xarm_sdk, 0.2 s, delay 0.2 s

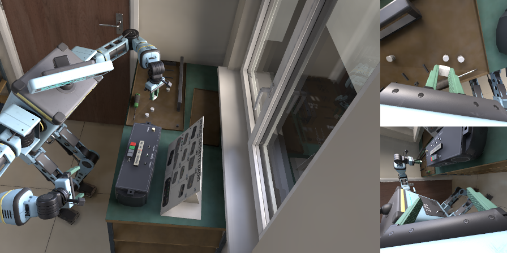R 394 -327 232, -5 85 -52, 37 -47 -80, 108. L 402 388 115, -1 0 -100, -30 -96 0, 23. Base. Camera 939 -900 1461, -15 65 -75, 92 36 13
right.set_servo_cartesian([393.7, -326.9, 232.5, -123.1, -16.9, 14.0])
right.set_gripper_position(836)
left.set_servo_cartesian([402.2, 387.8, 115.1, 179.9, 0.5, -17.2])
left.set_gripper_position(181)
base.move(0.0, 0.0, 0.0)

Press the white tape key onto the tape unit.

right.set_servo_cartesian([393.7, -327.2, 232.3, -123.0, -16.9, 14.0])
left.set_servo_cartesian([422.9, 274.3, 135.3, 179.5, 0.4, -31.6])
left.set_gripper_position(119)
base.move(0.1, 0.1, 0.0)
